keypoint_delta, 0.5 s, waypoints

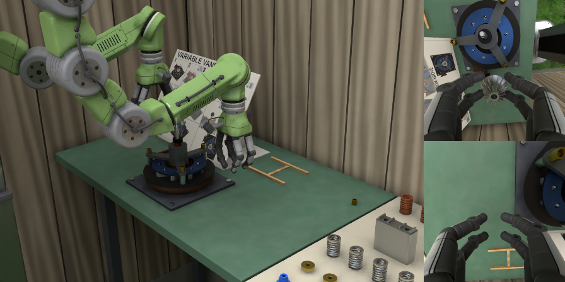R 39 668 1391, 0 100 0, -60 0 80, 21, tips 18 -19 146, 18 18 147, -18 18 146, -18 -19 146. L -176 578 1547, 0 100 0, -84 0 -54, 31, tips 18 23 147, 18 -24 146, -18 -26 147, -18 26 147. Base. Camera 773, -1 40 92, 100 3 0

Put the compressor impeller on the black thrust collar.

R500500499504501497498501504t500500500i500500500m500500500r500500500 L553464454493500503508500494t500500500i500500500m500512497r500488497 B500500500
